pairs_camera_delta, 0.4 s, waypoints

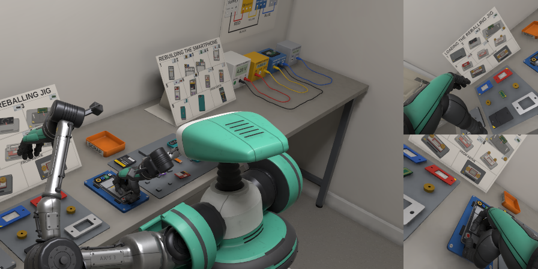R -250 205 1652, -22 87 44, -75 -44 50, 7, tips 18 31 106, 18 62 107, 6 43 74, -10 40 66, -21 39 60. L -397 73 1319, -12 86 50, 75 41 -51, 96, tips 15 12 123, 21 -106 124, 4 -106 125, -13 -107 122, -28 -104 102. Base. Camera 1055, 12 -86 -50

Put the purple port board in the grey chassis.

R: position x=-2 y=+8 z=+4 rotation rx=+0.0 ry=+0.0 rz=+0.1 grip=+1 thumb thumb_x=+0 thumb_y=-1 thumb_z=-1 index index_x=+0 index_y=+0 index_z=+0 middle middle_x=+0 middle_y=+0 middle_z=-1 ring ring_x=+0 ring_y=+0 ring_z=+0 little little_x=+0 little_y=+0 little_z=+0 | L: position x=+0 y=+0 z=+0 | base forward=+0 left=+0 turn_left=+0.0
